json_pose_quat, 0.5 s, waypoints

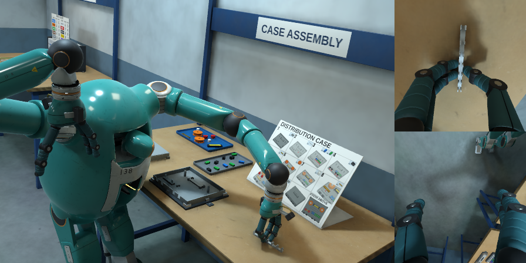R 298 -400 381, 1 0 -100, 0 100 0, 126, tips 0 -75 146, 12 74 147, -12 74 147. L 600 157 18, 0 0 -100, -23 -97 -1, 7, tips 0 13 145, 12 -11 147, -12 -11 147. Base. Camera 977 -941 780, -50 80 -34, 82 56 9
{"right": {"position": [0.298, -0.400, 0.381], "rotation": [0.003, -0.001, 1.000, 0.001], "gripper": 0.126, "thumb": [0.000, -0.075, 0.146], "index": [0.012, 0.074, 0.147], "middle": [-0.012, 0.074, 0.147]}, "left": {"position": [0.600, 0.157, 0.018], "rotation": [0.002, -0.993, 0.116, -0.002], "gripper": 0.007, "thumb": [0.000, 0.013, 0.145], "index": [0.012, -0.011, 0.147], "middle": [-0.012, -0.011, 0.147]}, "base": [0.000, 0.000, 0.000]}

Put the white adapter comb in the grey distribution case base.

{"right": {"rotation": [0.000, 0.000, 1.000, 0.001]}, "left": {"position": [0.600, 0.156, 0.018], "rotation": [0.002, -0.993, 0.117, -0.002], "gripper": 0.000, "thumb": [0.000, 0.006, 0.143], "index": [0.012, -0.005, 0.145], "middle": [-0.012, -0.005, 0.145]}}
